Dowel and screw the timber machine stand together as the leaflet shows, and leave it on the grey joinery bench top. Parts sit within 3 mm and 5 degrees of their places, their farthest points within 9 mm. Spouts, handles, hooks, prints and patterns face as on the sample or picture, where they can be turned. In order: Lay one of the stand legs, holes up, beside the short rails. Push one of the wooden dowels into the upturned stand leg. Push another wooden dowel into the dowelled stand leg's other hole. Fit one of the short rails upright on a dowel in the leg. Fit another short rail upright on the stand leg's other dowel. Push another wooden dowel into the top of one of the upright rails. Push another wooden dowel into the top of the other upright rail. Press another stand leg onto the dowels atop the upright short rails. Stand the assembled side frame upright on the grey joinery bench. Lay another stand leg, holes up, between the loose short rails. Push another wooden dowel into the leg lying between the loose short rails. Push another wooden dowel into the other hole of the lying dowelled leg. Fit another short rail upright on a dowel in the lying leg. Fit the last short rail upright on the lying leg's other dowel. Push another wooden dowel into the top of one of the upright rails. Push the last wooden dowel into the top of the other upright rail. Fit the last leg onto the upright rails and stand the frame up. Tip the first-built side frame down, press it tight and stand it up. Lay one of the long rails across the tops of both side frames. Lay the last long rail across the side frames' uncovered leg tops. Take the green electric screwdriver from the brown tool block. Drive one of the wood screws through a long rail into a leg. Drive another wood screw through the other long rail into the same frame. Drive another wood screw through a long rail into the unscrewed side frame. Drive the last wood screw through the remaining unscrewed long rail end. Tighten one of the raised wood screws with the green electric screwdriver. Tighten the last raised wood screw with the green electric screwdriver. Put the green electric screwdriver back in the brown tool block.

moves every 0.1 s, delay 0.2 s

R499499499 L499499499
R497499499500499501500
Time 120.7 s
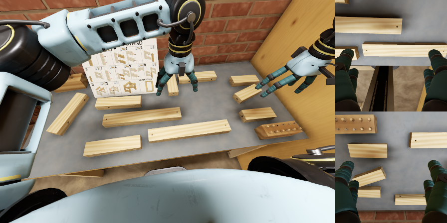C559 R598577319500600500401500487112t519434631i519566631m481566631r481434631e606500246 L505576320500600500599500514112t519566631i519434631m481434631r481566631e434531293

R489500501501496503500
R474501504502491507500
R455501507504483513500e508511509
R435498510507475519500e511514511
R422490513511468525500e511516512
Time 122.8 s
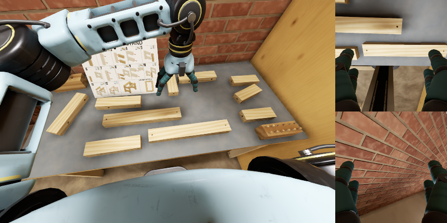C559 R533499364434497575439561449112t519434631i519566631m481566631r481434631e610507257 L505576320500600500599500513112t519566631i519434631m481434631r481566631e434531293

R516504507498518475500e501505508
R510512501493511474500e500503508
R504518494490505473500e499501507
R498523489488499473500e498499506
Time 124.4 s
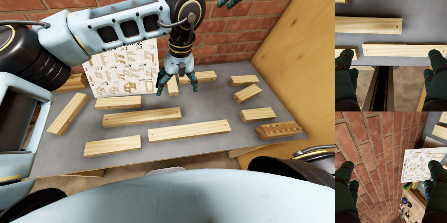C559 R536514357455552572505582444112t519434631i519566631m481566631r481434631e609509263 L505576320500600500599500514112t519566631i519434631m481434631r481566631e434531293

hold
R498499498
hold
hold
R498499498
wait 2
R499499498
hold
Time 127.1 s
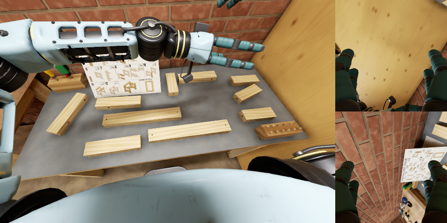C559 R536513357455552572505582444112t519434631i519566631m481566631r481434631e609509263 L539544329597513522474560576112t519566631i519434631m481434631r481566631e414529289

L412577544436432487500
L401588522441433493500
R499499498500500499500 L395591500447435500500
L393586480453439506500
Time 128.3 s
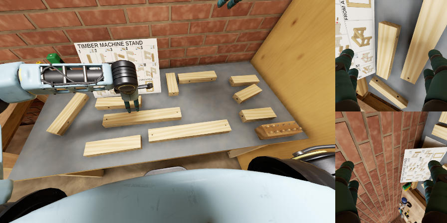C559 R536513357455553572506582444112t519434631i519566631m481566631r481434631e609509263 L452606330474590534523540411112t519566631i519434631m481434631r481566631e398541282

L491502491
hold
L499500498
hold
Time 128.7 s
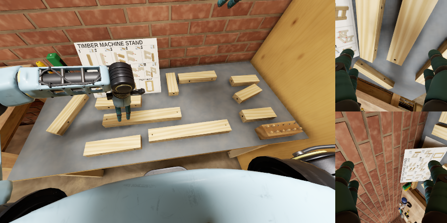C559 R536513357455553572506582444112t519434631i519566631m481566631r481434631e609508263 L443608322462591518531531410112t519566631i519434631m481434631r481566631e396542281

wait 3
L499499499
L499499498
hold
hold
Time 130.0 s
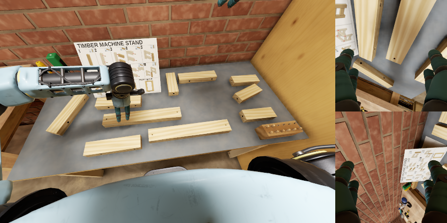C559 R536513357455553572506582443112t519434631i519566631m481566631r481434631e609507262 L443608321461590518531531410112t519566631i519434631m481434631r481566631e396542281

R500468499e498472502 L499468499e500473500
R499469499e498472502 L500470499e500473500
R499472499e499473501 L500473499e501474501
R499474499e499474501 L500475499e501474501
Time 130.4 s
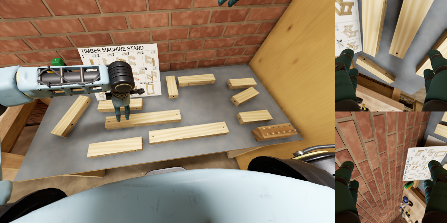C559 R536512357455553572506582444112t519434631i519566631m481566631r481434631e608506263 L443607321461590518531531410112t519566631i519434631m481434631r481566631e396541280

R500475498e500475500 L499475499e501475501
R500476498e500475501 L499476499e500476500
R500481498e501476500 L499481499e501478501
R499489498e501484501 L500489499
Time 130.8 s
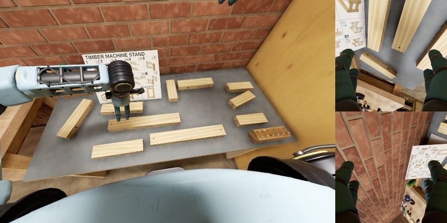C559 R536511357455553572506582444112t519434631i519566631m481566631r481434631e608507263 L443607321461590518531531410112t519566631i519434631m481434631r481566631e396542280

hold
hold
hold
hold
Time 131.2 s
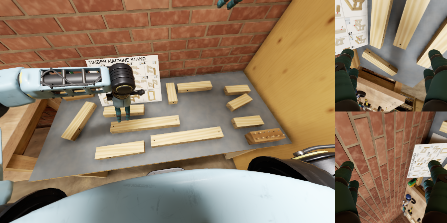C559 R536514357455553572506582444112t519434631i519566631m481566631r481434631e609508262 L443609321461590518531531410112t519566631i519434631m481434631r481566631e396543281

hold
L495508489499502497500t500495500i500505500m500505500r500495500
L490519479497505494500t500488500i500512500m500512500r500488500
L483532467495508489500t500488500i500512500m500512500r500488500
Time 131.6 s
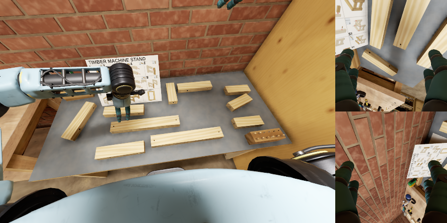C559 R536513357455553572506582444112t519434631i519566631m481566631r481434631e609508262 L443609321462591518531531410112t519565631i519435631m481435631r481565631e395543280

L479540460493511485500t500489500i500511500m500511500r500489500
L477544455493512482500t500496501i500506501m500506501r500494501
L477546454493512481500t500479500i500532499m500532499r500468499
L477547454494511480500t500497500i500504500m500504500r500496500
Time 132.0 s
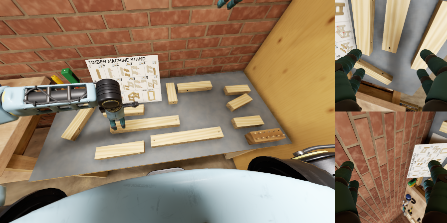C559 R536513357455553572506582444112t519434631i519566631m481566631r481434631e609508262 L438620310476596515525522406088t519552631i519447631m481447631r481553631e387548272

L478548455494509480500t500500499i500502499m500502499r500498499
L479548456493506484500t500506499i500490499m500490499r500510499
L481548459492503491500t500503499i500493499m500493499r500507499
L485542467492501499500e499506493
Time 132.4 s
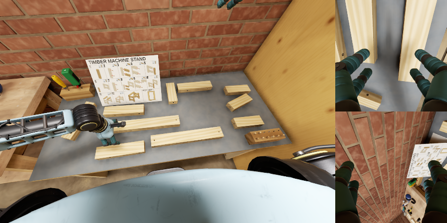C559 R536513357455553572506582444112t519434631i519566631m481566631r481434631e609508263 L430639293503600508516508402074t519547631i519456632m481456632r481544632e373554245

R501499500 L490534477494500505500e503507508
L495520487496500506500
L498509494
hold
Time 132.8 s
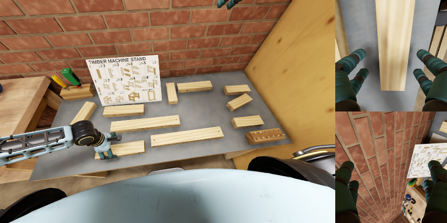C559 R536513357455553572506582444112t519434631i519566631m481566631r481434631e609508263 L426652283502600500515500401079t519548631i519452631m481452631r481548631e373556244

L500500499
hold
L500501499
L500510499
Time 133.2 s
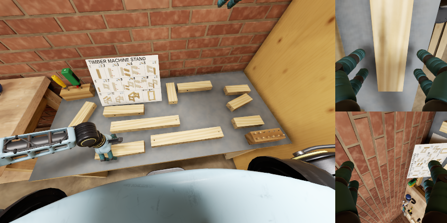C559 R536513357455553572506582444112t519434631i519566631m481566631r481434631e609508263 L426653283500600500515500401080t519548631i519452631m481452631r481548631e373557245

L500520499501501500500t500493500i500506500m500506500r500494500
L500527499t500487500i500512500m500512500r500488500
L500526499t500488500
L500518499500500500500t500495500i500510500m500510500r500490500
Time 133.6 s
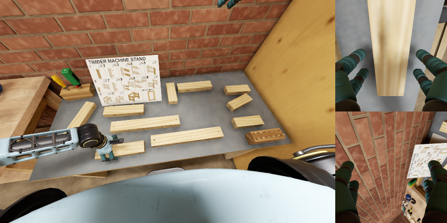C559 R536513357455553572506582444112t519434631i519566631m481566631r481434631e609508263 L426658283500600500514500401069t519542631i519456631m481456631r481544631e374559247

Lt500501500i500500499m500505500r500495500
Lt500490499i500514498m500514498r500487498
Lt500471493i500541487m500540487r500460487
Lt500456482i500559468m500559467r500441467
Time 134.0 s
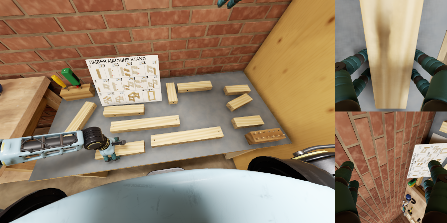C559 R536513357455553572506582444112t519434631i519566631m481566631r481434631e609508263 L426663283500600500514500401059t519537631i519462631m481462631r481537631e375561249

Lt500457481i500559466m500559465r500441465
Lt500462486i500554473m500554473r500447473
Lt500468490i500548480m500548480r500454480
Lt500473493i500542486m500542486r500460486
Lt500476494i500538488m500538488r500465488
Lt500478495i500535490m500535490r500467490
Lt500479495i500534491m500534491r500469491
L501499500i500533491m500533491
hold
Lt500478495i500534490m500534490r500468490
hold
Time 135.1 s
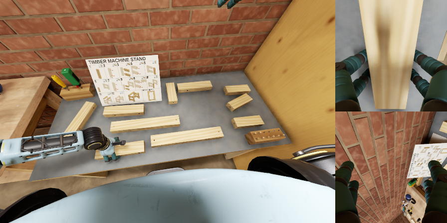C559 R536513357455553572506582444112t519434631i519566631m481566631r481434631e609508263 L426663283500600500514500401056t519535630i519463631m481463631r481535631e375561249

hold
L501489499
L502477501499498500500
L507463506497492499500
L514454512495486499500
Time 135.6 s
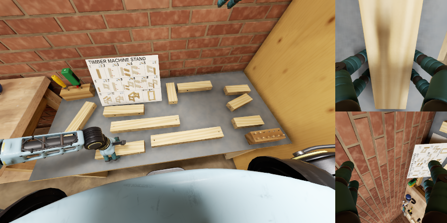C559 R536513357455553572506582444112t519434631i519566631m481566631r481434631e609508263 L426661283500600500515500401056t519535630i519463631m481463631r481535631e375560248

L521448519493482498500e503485515
L526446524492480497500
L529446527491479495500
L530447528490479494500
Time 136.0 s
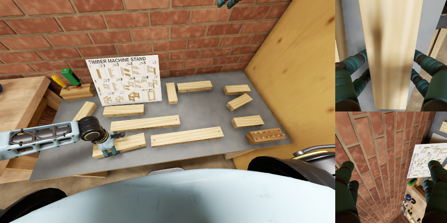C559 R536513357455553572506582444112t519434631i519566631m481566631r481434631e609508263 L431646288502600494530494405056t519535630i519463631m481463631r481535631e375555252

L530449528489480494500
L530449528489481493500
L530450529489482492500
L528452528489483491500e516490525
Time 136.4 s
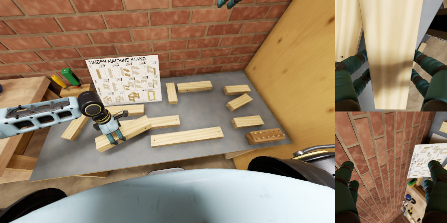C559 R536513357455553572506582444112t519434631i519566631m481566631r481434631e609508262 L441628297511598483552480417056t519535630i519463631m481463631r481535631e379552261

L525459524490486492500e515489523
L520468518492490493500
L512481510
L505490504498497497500
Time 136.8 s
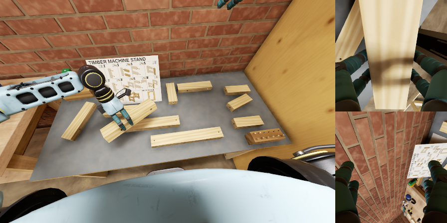C559 R536513357455553572506582444112t519434631i519566631m481566631r481434631e609508262 L451612306524593473564464432056t519535630i519463631m481463631r481535631e384548269

L500497500500499499500
hold
hold
L500499499
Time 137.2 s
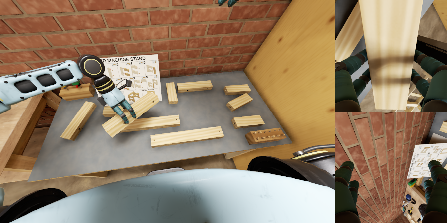C559 R536512357455553572506582444112t519434631i519566631m481566631r481434631e609508262 L453608308528592471566460436056t519535630i519463631m481463631r481535631e385547270

hold
hold
L500500499
hold
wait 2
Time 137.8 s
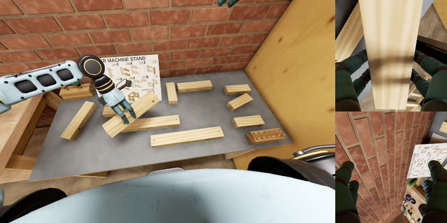C559 R536512357455553572506582444112t519434631i519566631m481566631r481434631e609508262 L453608308527592471566460436056t519535630i519463631m481463631r481535631e385547270

hold
Re503507509
R499500498e506516516
Re507522521
Re505523521 L500499499
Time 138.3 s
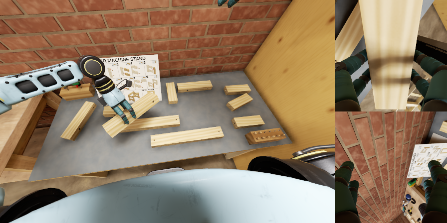C559 R536513357455553572506582444112t519434631i519566631m481566631r481434631e610510265 L453609309527592472566460436056t519535630i519463631m481463631r481535631e385547270

R501499499e504523520
Re502522519
Re500521519
Re499521518
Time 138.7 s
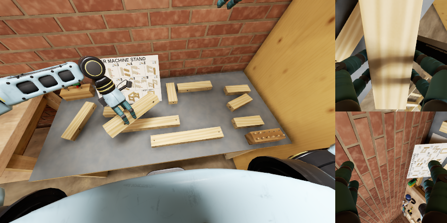C559 R536513357455553572506582443112t519434631i519566631m481566631r481434631e611519271 L453609308527592471566460436056t519535630i519463631m481463631r481535631e385548270

Re498521518
Re497520518
Re496517516
hold
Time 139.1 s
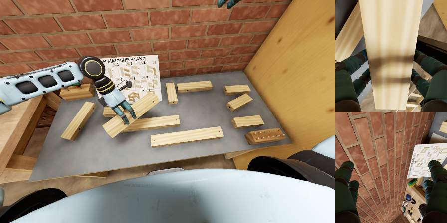C559 R536513357455553572506582443112t519434631i519566631m481566631r481434631e611524276 L453609308527592472566460436056t519535630i519463631m481463631r481535631e385547270

R500499498
hold
hold
R497506496501499501500t500508500i500492500m500492500r500508500
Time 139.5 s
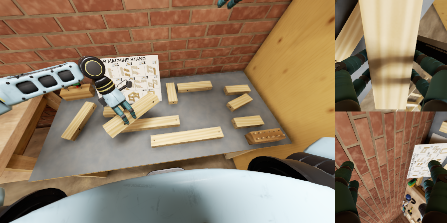C559 R536513357455553572506582443112t519434631i519566631m481566631r481434631e610528279 L453609308527592471566460436056t519535630i519463631m481463631r481535631e385547269

R494516493503499502500t500512500i500488500m500488500r500512500e508505490
R494531490507497505500t500511500i500489500m500489500r500511500e519515476
R496543486512494508500t500511500i500489500m500489500r500511500e525524464
R499553483515492510500t500511500i500489500m500489500r500511500e527532455
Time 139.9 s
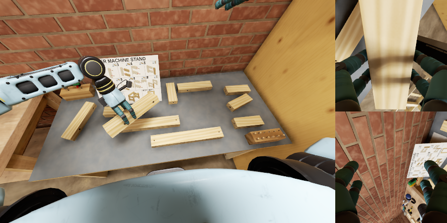C559 R534518356453549573505584447095t519445631i519556632m481556632r481444632e613530276 L453609308527592471566460436056t519535630i519463631m481463631r481535631e385547269

R501559481517491510500t500511500i500489500m500489500r500511500e524537452
R501562479517491510500t500511500i500490500m500490500r500511500e518539453
R499563478516491509500t500510500i500490500m500490500r500510500e512537455
R497561477515492508500t500504500i500491500m500491500r500509500e506532462
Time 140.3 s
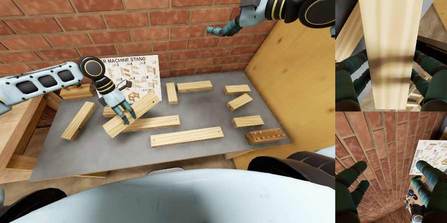C559 R534537351442528576498593464070t519458631i519544632m481544632r481456632e622543260 L453609308527592472566460436056t519535630i519463631m481463631r481535631e385548270

R494560475514492506500t500504500i500496500m500496500r500504500
R489558473512493504500t500500499i500500499m500500499r500500499
R484557472510493503500t500510498i500488498m500488498r500512498
R476554472509494501500t500505499i500492499m500492499r500508499
